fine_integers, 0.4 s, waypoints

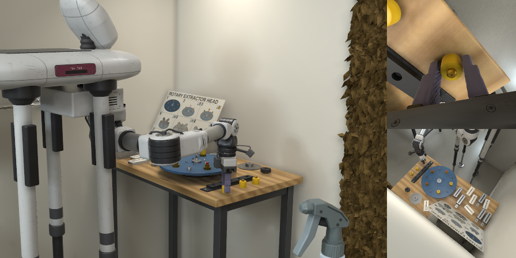R 545 -296 17, -1 0 -100, -58 -81 1, 29. Base. Camera -824 -1472 595, 70 69 -20, 70 -71 1
54464,-29583,1745,29885,-9561,-130,2947,0,0,0

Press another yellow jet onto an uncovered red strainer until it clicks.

54466,-29512,2093,29884,-9559,-135,0,-12,-6,1
